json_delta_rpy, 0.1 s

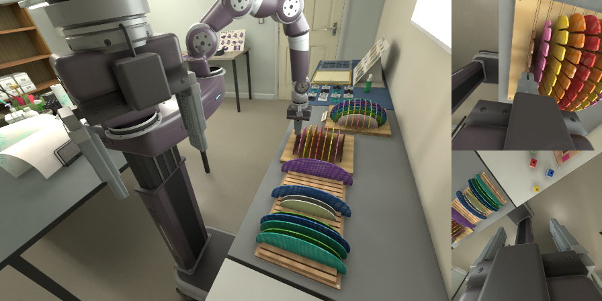R 290 -352 476, 0 0 -100, -43 -90 0, 94. L 370 378 91, 1 4 -100, 100 -6 1, 2. Base. Camera 451 -490 613, -39 72 -58, 91 39 -13

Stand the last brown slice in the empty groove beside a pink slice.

{"left": {"position": {"x": 0.1, "y": 0.3, "z": -2.1}, "grip": 0.00}}
